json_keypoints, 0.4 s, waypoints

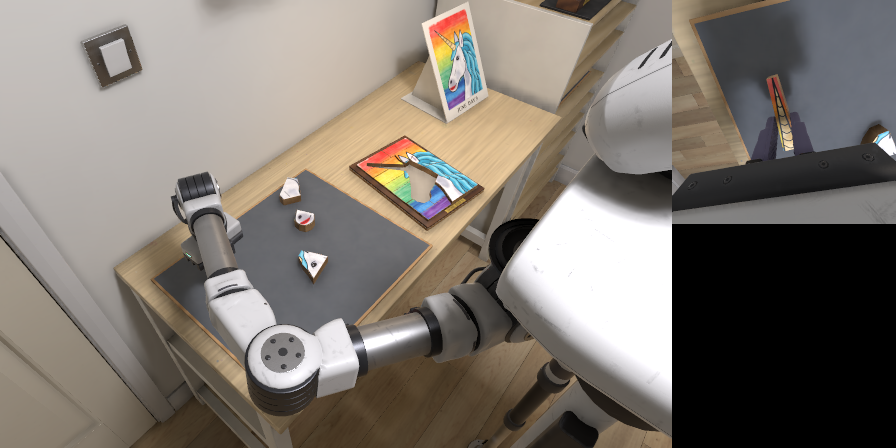R 747 202 69, 0 0 -100, 6 -100 0, 19. Base. Camera 188 458 842, 45 -49 -74, -74 -67 0
{"arm": {"points": [746.2, 201.7, 188.7, 745.5, 221.5, 68.8, 748.0, 182.4, 68.7]}, "base": [0.0, 0.0, 0.000]}

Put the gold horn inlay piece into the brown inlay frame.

{"arm": {"points": [739.4, 65.0, 195.8, 736.4, 83.6, 75.9, 743.7, 47.5, 75.8]}, "base": [-0.1, -0.1, 0.000]}
